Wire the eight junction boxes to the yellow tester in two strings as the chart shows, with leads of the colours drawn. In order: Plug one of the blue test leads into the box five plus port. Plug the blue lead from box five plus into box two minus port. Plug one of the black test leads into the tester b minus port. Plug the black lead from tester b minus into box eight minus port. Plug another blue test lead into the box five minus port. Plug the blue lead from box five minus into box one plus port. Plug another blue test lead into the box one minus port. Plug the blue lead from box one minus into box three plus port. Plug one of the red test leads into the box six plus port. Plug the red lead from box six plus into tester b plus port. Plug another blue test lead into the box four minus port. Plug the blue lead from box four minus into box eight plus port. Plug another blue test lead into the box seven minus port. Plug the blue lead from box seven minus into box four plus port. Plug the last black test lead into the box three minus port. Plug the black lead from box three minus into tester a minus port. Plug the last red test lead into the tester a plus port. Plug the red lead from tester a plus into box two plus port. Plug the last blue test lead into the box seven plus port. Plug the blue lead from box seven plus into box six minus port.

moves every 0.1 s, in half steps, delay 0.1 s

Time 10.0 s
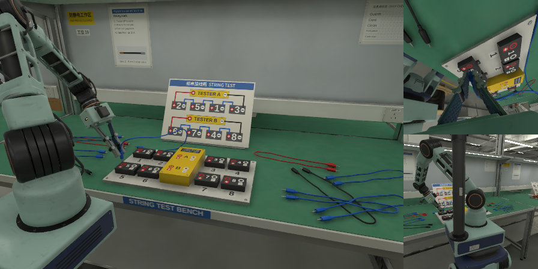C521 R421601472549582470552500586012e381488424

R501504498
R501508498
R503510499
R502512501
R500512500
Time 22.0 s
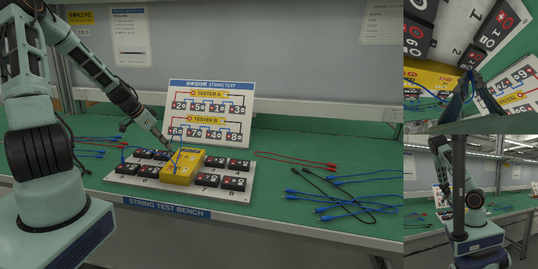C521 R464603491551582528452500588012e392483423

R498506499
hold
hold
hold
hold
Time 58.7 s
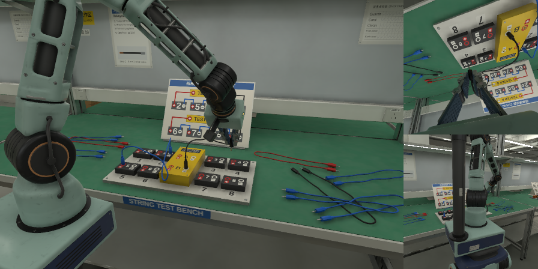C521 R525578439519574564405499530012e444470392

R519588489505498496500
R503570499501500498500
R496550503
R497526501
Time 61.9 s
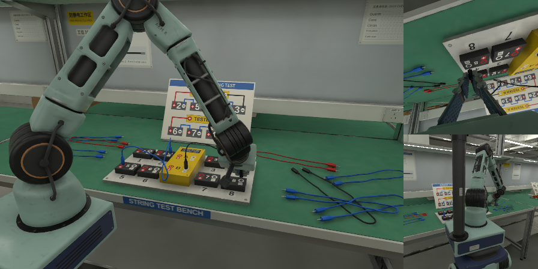C521 R532603437519570569404499528012e466484402

R500506500
hold
hold
R498500499
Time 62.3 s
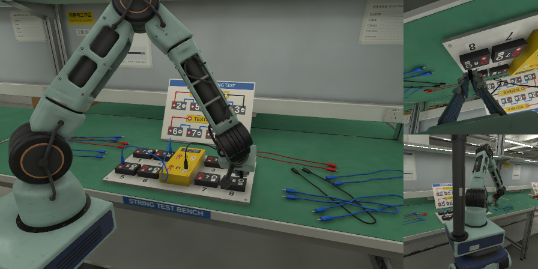C521 R532603437520569569404499528012e467484402

R499494497
R499492497
R499494497
R501500498
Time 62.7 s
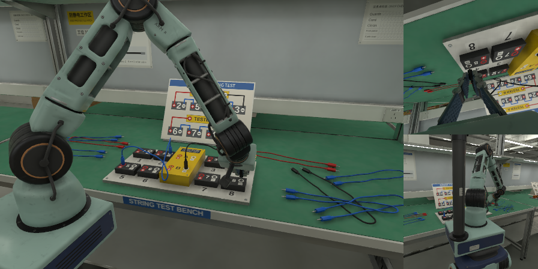C521 R532602436519570569404499528012e466483401

R500506500
R500508500
R500508500
hold
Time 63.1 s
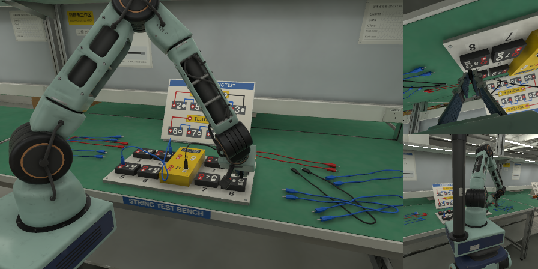C521 R532603436520570569404499528012e467484401

R500508500
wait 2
R500502500
R500496500
R501494503
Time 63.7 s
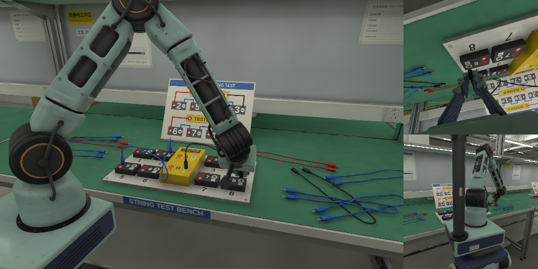C521 R532603436519570569404499528012e467484401

R503494508
R502500505
R501506503
R500508500
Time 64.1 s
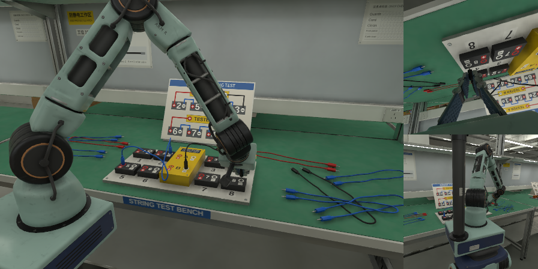C521 R532603437519570569404499528012e466483401

R500508500
hold
R500504500
hold
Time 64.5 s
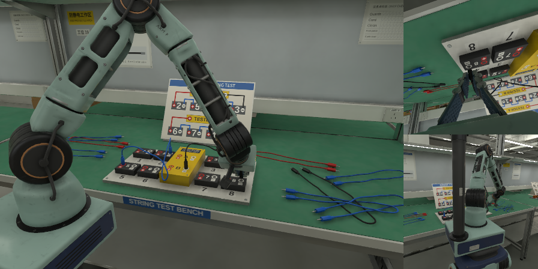C521 R532604437519570569404499528012e467484402

hold
R500514500
R500524500
R500532500
R498536499
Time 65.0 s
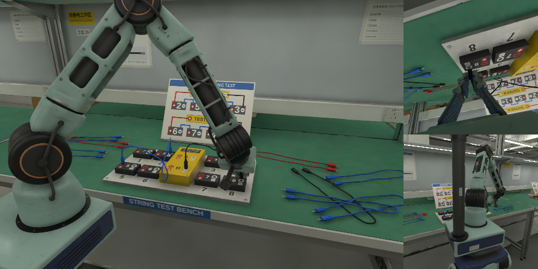C521 R532605437520569570404500528012e468485402

R498536499
hold
hold
hold
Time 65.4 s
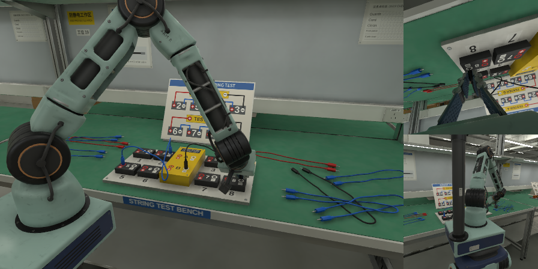C521 R532606437520567571404500528012e470487402

R498512499
R498498499
R498496499
R500496500
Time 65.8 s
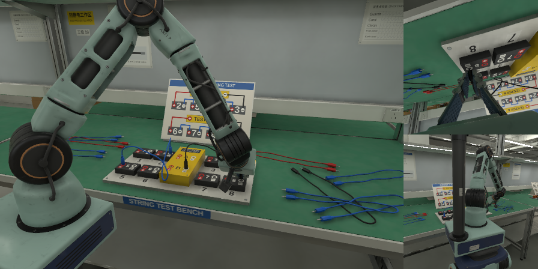C521 R532606437520569569404499528012e468485402

hold
hold
hold
R498508499
R498518499
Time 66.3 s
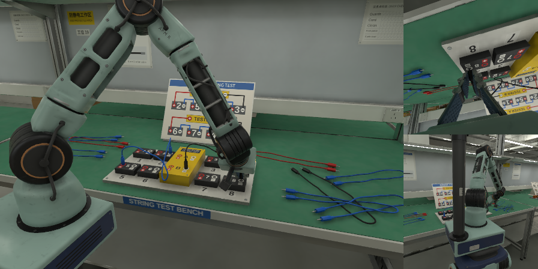C521 R532606437519570569404499528012e468485402

R500528500
R500536500
R500536500
hold
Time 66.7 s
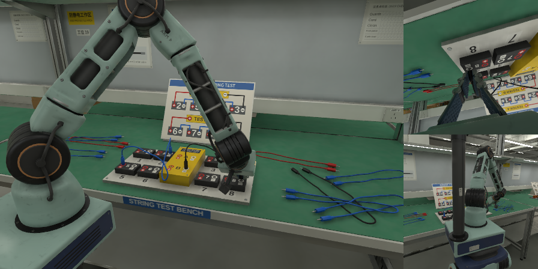C521 R532606437520567571404500527012e470487402

hold
R499516502
R500502500
R500498500
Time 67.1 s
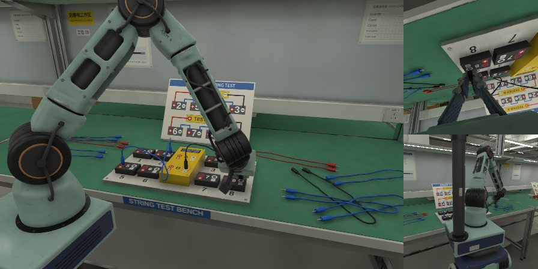C521 R532606437520568570404499528012e470486402

hold
hold
R499500497
R498500495
R499502493
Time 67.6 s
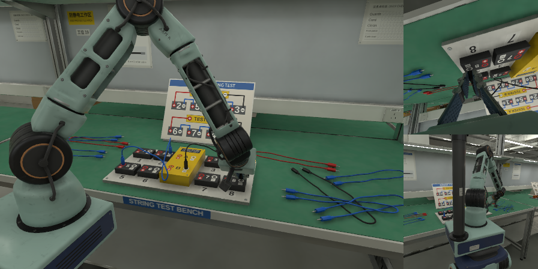C521 R532606437519570569404499528012e468485402

R499504493
R498508495
R498514495
hold
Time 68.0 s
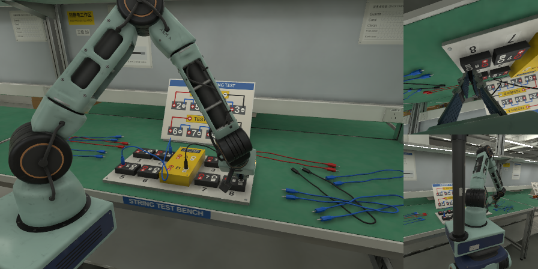C521 R532606437520569570404499528012e469486402

R498514495
hold
hold
R499518493497500501500
R499520493500500500500
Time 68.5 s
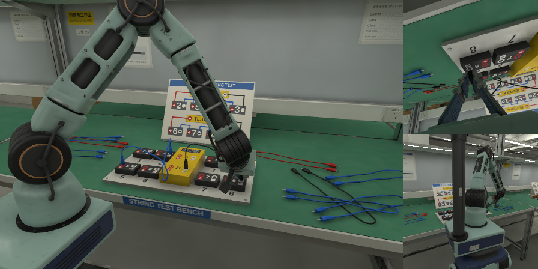C521 R532606437520568570404500527012e469486402

R498522495
R498522495
R498522495
hold
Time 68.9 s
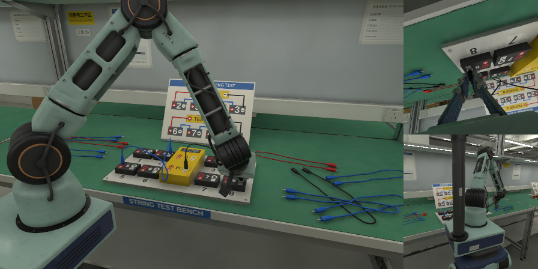C521 R532607437520566572404500527012e471487401

hold
hold
hold
R499520497
R499524497
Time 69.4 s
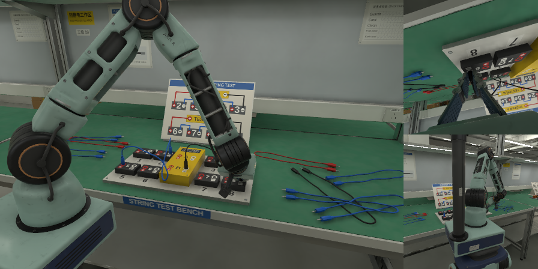C521 R532608436520566572404500527012e472488401

R499526497
hold
hold
R499512497
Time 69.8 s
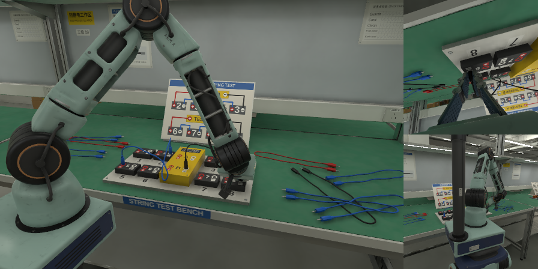C521 R532608436521566573404500527012e472488401

R499500497
R499496497
hold
hold
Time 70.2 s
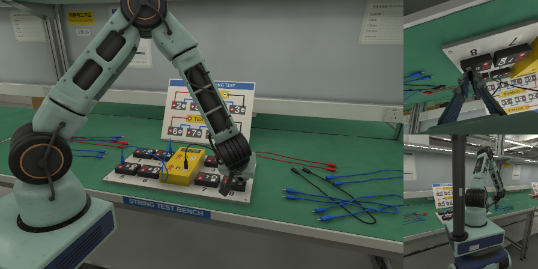C521 R532608437520568571404500527012e470487401

R499498497500500500511
hold
hold
hold
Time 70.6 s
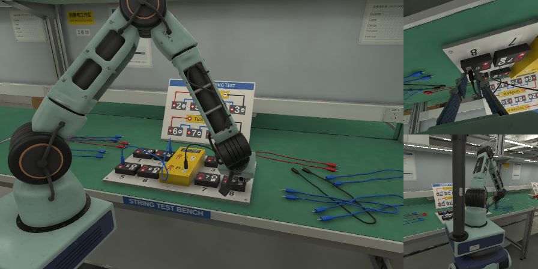C521 R532607436520568571404500528023e470487401

R497488492500500500505
R493462478
R487430473495496502500
R479400480489490503500
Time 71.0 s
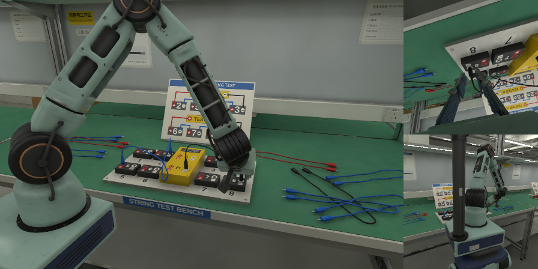C521 R531602433520568570404500527028e468484400

R465388498479480505500
R452390516470470505500
R434410532461462505500
R411440542455458504500
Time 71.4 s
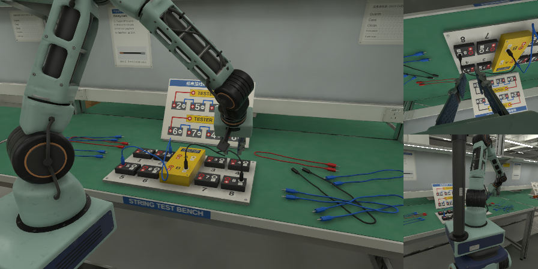C521 R520577435504582556400500507028e444469392

R401466548455458500500
R401484548459460497500
R416494542466466496500
R433498533473474495500
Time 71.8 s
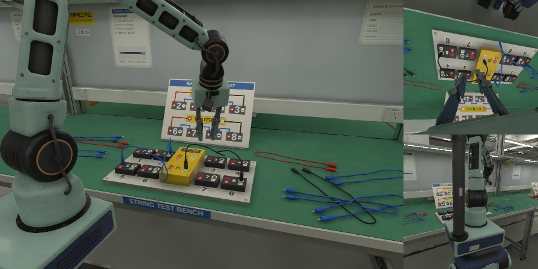C521 R501572443494595531402500481028e434467390

R458500521484484496500
R479500510494492499500
hold
hold
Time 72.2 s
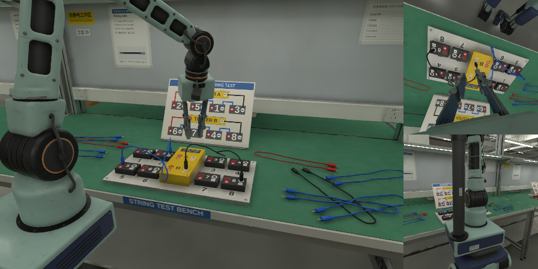C521 R493572447494598521404500471028e430466390

R500500500500500500500
hold
hold
B500501500
B501506500
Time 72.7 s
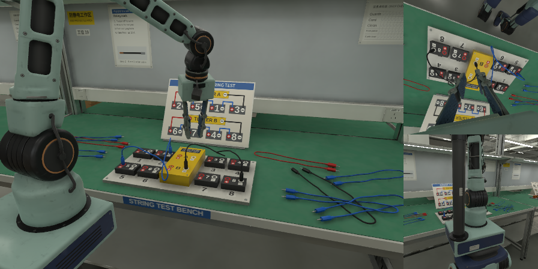C521 R493572447494598521404500471028e430466390

B502512500
B504519500
B505525500
B506530500
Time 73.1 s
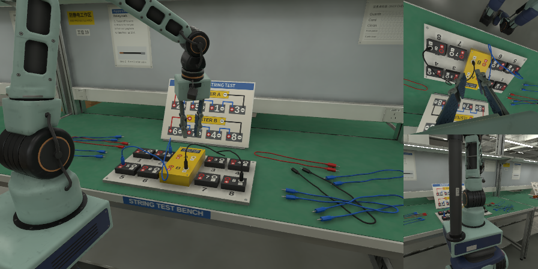C521 R490572449494598521404500471028e426466393

B506532500
B507533500
B507534500
B507534500
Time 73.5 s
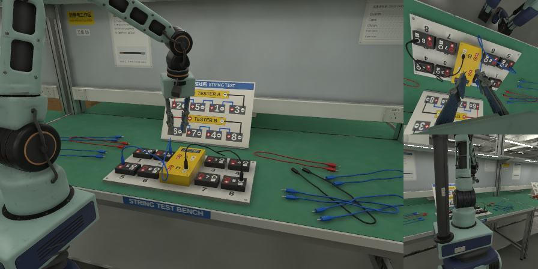C521 R478572457494598521404500471028e414466401

B506532501
B505527501
B504522500
B504517500
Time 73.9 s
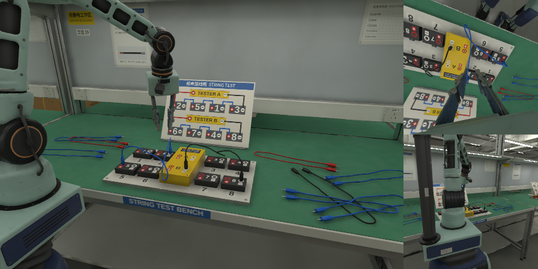C521 R465572466494598521404500471028e400466410

B502511500
hold
hold
hold
